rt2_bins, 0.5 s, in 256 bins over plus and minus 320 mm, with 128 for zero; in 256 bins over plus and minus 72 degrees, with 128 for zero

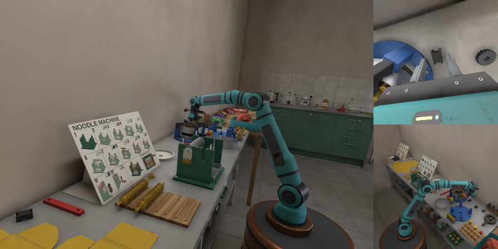R 838 -391 48, 9 9 -99, -6 -99 -9, 46. Base. Camera 363 1311 455, 28 -94 -21, -95 -30 8

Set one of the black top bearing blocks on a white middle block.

0 128 128 123 128 128 128 147 128 128 128
